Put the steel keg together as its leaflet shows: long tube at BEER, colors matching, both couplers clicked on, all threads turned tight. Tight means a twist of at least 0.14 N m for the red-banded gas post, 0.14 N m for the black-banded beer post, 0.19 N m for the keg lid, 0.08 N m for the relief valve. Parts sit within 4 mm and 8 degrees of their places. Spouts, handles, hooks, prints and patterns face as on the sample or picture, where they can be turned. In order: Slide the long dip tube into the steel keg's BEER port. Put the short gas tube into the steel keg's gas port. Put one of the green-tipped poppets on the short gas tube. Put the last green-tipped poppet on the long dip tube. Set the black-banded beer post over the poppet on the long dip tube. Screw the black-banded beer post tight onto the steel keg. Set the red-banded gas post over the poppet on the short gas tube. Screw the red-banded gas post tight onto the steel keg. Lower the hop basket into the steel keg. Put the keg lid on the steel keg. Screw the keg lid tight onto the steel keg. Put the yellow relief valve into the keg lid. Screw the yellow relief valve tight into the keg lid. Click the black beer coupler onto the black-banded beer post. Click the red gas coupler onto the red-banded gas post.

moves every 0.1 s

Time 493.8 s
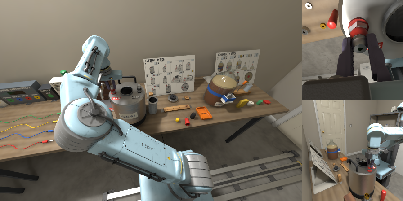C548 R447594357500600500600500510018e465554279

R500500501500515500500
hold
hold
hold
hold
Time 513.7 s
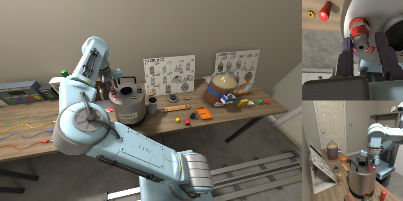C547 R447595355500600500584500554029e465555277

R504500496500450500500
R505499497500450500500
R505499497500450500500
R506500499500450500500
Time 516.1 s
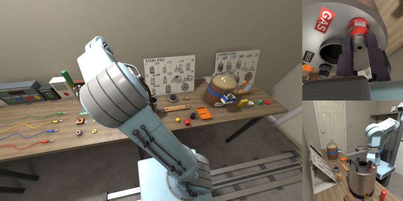C548 R451595356500600500430501571018e486536283

R497500497501554500500
R496500498501555500500
R496500499500555500500
R496500500500556500500
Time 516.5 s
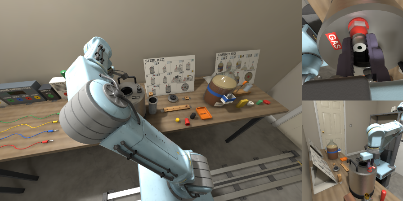C548 R449595355500600499504501600018e477543278

R496500501501556500500
R496500502501555499500
R497500503500552499500
R498500503500543500500
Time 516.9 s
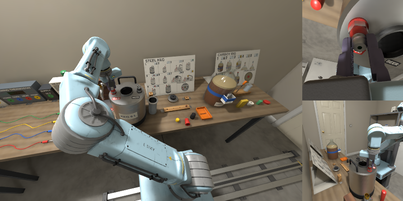C548 R448595355500600499577501564018e466553277

R499500502501531500511
R499500501501516500500
R500501501500505499500
hold
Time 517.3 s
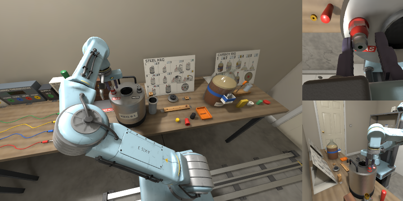C547 R447595356500600500592500539029e463557278

R501500500500500500500
R501500500
hold
hold
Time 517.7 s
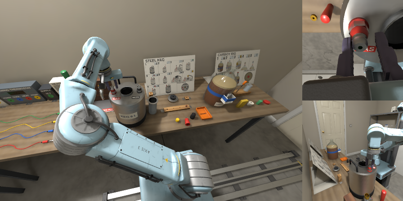C547 R447595356499600500592500539029e463557277

R500500499500487500500
R499500497500473500500
R501500495500459500500
R503500495500449500500
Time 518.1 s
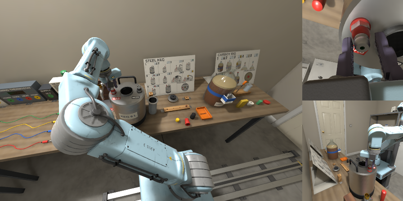C547 R447595355500600500564500577029e467551277

R505499496500446500500
R505500498500446500500
R506500499500445500500
R506499501500445500500
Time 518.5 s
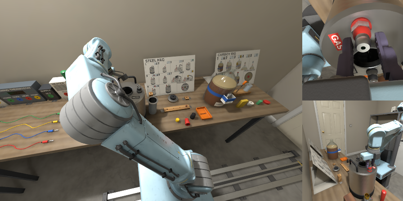C547 R450595354500600499486501599029e479541278

R506499502500445500500
R506500503500445500500
R505500504500446500500
R503500505500448500500
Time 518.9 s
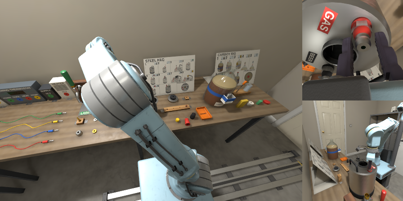C547 R452595355500600500418501557029e488535283

R500500505500456500500
R498500504500468500471
R498500502500483500500
hold
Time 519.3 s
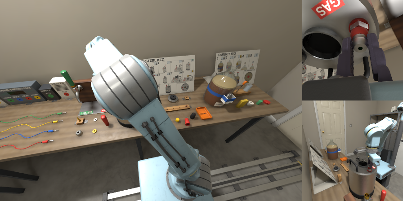C547 R451595357501600500402501520019e491534287

hold
hold
hold
hold
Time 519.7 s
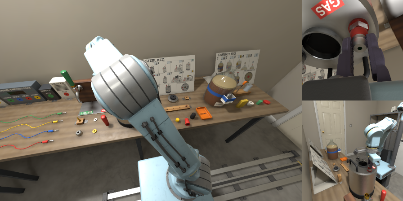C547 R451595357500600500402500521018e491534287

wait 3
R501501501
hold
hold
R500501500500513500500
R500501498500528500500
R499501498500541500500
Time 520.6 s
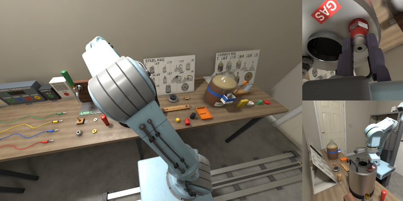C547 R451595356500600500408500540018e490534285

R498501497500550500500
R498501498501555500500
R497501498501556500500e481512489
R497501499500556500500
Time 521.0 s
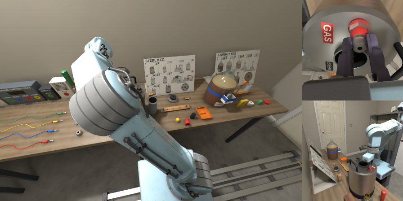C547 R450595355500600500463500593018e482538281

R497501500500556500500
R497501501501556499500
R497501501500556499500
R497501502500556499500
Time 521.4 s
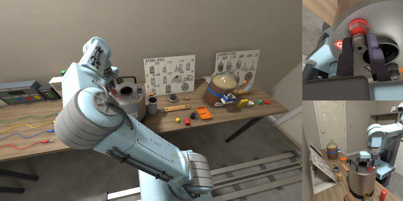C548 R448595355499600499544501590018e472547278

R498501503501554499500
R499501503500544500500
R499501502500532500511
R500501501500518499500
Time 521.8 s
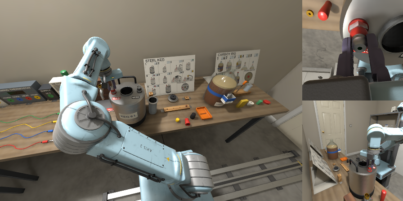C547 R447595356499600500590501544019e464555278

hold
hold
hold
hold
R500500499500487500500
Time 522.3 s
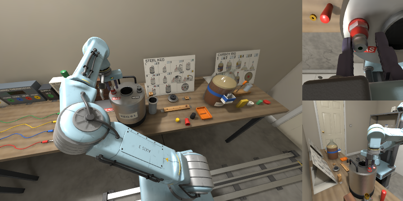C547 R447595356500600500592500539029e463556278

R500500497500473500500
R501500495500459500500e515482496
R502500495500450500500e520478497
R504500496500446500500e524475500
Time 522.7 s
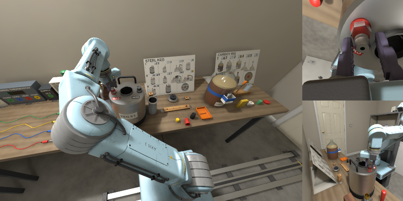C547 R447595354500600499556500583029e470549277

R507499498500445500500e526476503
R507500499500445500500
R506500501500446500500
R506499502500445500500
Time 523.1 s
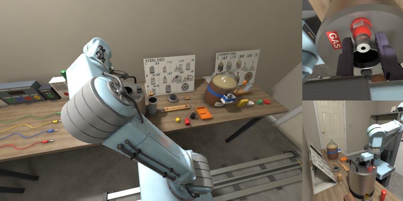C547 R450595354500600500477500597029e481539279

R505500503500445500500
R505500504500445500500
R503500505499447500500
R501499505499457500500
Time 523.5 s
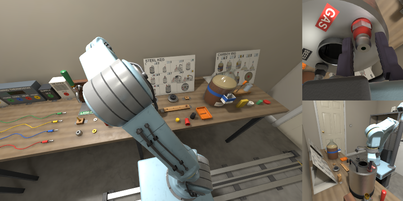C547 R452595356501600500412501548029e490534284

R498500504500470501471
R498500502500483501500
R499500501
hold
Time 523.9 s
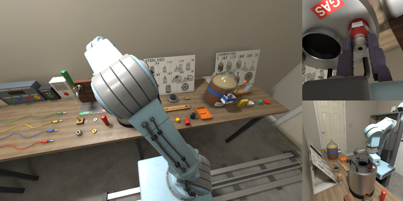C547 R452595357500600500402500520019e491534287

hold
hold
hold
hold
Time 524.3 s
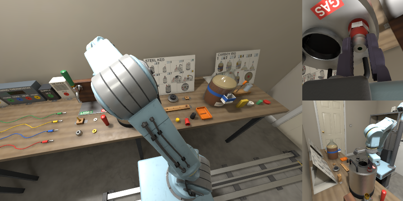C547 R451595357500600500402500521018e491534287

R500500499500513500500
R500500498500527500500
R499500497500539500500
R498500497500548500500e487506491
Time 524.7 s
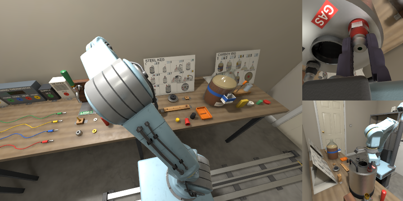C548 R451595356500600500416500554018e488535284

R497500497500553500500
R497500498500553500500
R497500499500553499500
R496500500500553499500
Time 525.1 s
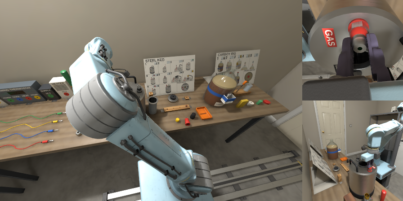C547 R450595355500600499480500598018e480540280

R496500500500553499500
R496500501500551499500
R497500502500544499500
R498500502501535500500
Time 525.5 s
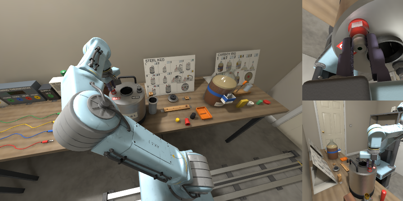C547 R448595355500600499552501585018e470548277

R499500502501525500500
R499500501500518499500
R500500501500510499500
hold
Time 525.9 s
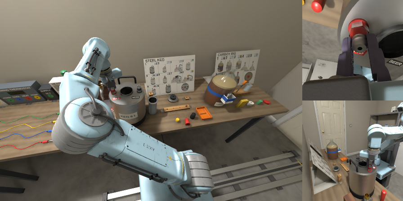C547 R448595355500600500574501567018e467552277

hold
R500500501500505500500
R500500501500509500500
R500500501500507500500
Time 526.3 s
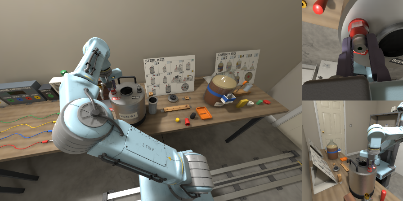C547 R447595356500600500578501562018e466553277

hold
hold
R500500500500501500510
R500500500500501500508
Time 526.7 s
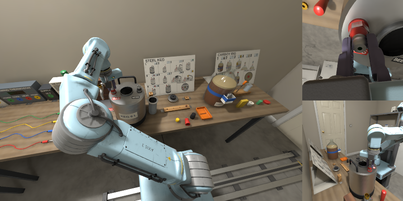C547 R447595356500600500579501561019e466553277

hold
hold
R500500500500500500504
hold
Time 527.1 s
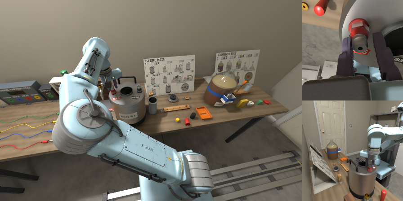C547 R447595355500600499580501560027e466553277

hold
R498499499
R498495498
R498490499
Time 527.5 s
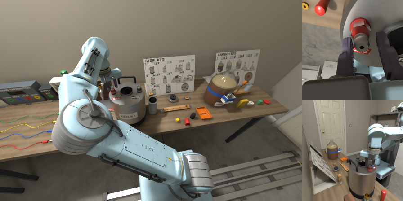C547 R447594355500600500580501560030e466553277

R500484500
R500480500
R500478500
R500480500
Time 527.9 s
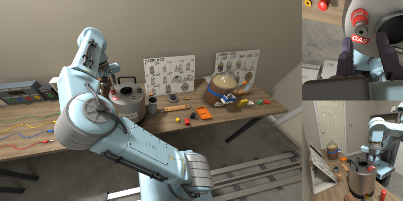C547 R447586355500600500580501560030e469549279

R500486500
R500493500
hold
hold
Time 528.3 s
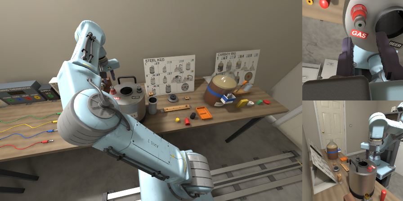C547 R447582355500600499580501560030e471548280

hold
hold
hold
R499500500
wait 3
R500500499
R500499499501501500500
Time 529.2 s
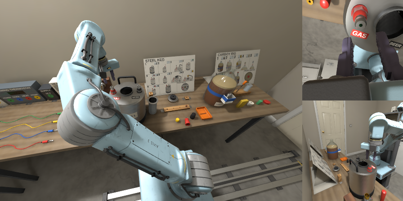C548 R446582355500600499580501560030e471548280

R501496498501502500500
R502494497501503501500
R503491495501503501500
R504489494502504501500
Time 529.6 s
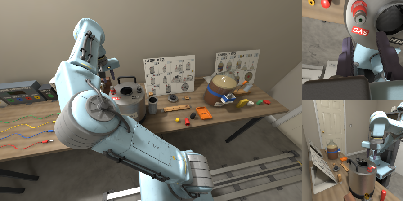C547 R447580354499600501582500557030e472547277

R505487493502506502500
R507484491502507503500
R508482490503507503500
R509481489503508504500
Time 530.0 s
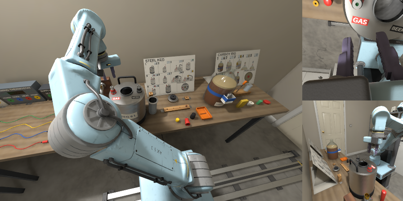C547 R450573350495600505587502549030e474544272

R510480488502509505500
R513478487502510505500e515487484
R515477487502511505500e517486483
R517477487501512506500e518486483
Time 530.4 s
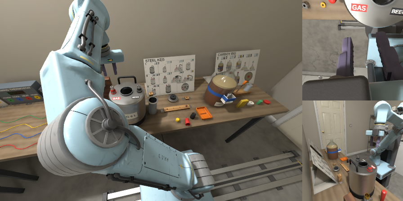C547 R456564344489599510593507535030e480539264

R519477487500513508500e519487483
R521477487500514509500e521487483
R523478487499515509500e523487484
R525480487498515509500e525486485
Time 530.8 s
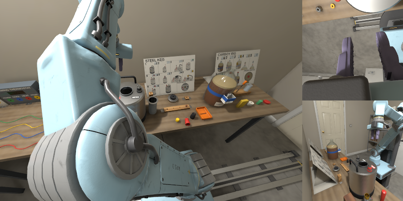C547 R465553339478597513597520514030e489533257

R528482489497515510500e526486486
R530484490495516510500e527486488
R530487492493516511500e529487491
R531490494492516511500e531488493
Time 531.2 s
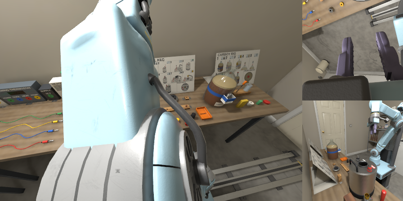C547 R477547334466593513593535489030e501527251

R532494496491516511500e532488495
R531496497491514510500e532489497
R529498499492510507500e532490500
R526499502495504503500e531491504
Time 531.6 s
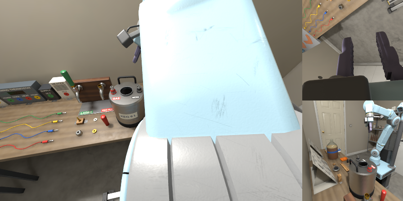C547 R491544333456589510583545466030e515522250

R524500505498499501500e530491507
R522502507498497500500e529492510
R521505509498497499500e527493513
R519507511497497498500e524495515
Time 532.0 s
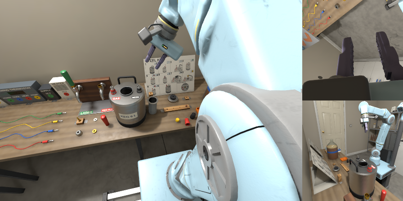C548 R501545336455589505583544466030e527519254

R518510512497497498500e523496518
R516513514497497498500e521497519
R514515515496497497500e518497521
R512517515496497496500e515498523
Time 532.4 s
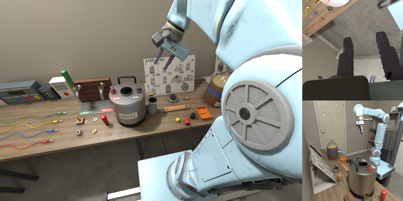C547 R508551342458591498586539468030e537517263

R510518515496497496500e512499522
R508519515496497496500e510500523
R506520516496497495500
R505521514496496495500
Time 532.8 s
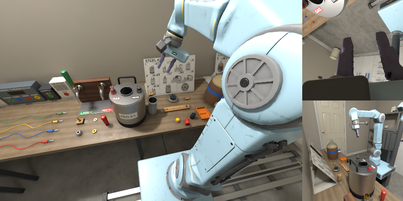C548 R512559349465593491590531470030e541517273

R503522513497496495500
R502522513497497494500
R501521512497497494500e498503521
R500521511497497494500e495504520
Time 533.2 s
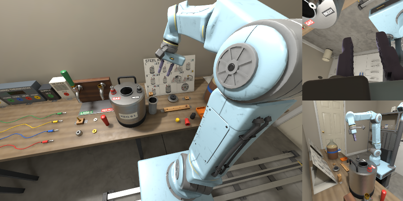C548 R513569354473595484594522473030e542518282

R498521510497496494500e494504520
R499520510497496494500e494504519
R500517508497497494500e494504516
R498516507498497494500e493504514
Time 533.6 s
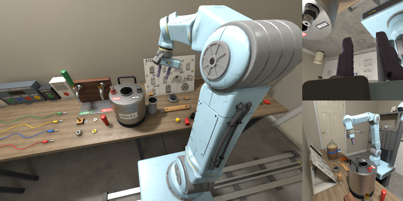C547 R512577358483596479597513478030e539520290

R498515507498497495500e493504512
R498514505499497496500e493503511
R498512505499498496500
R498510504499498496500
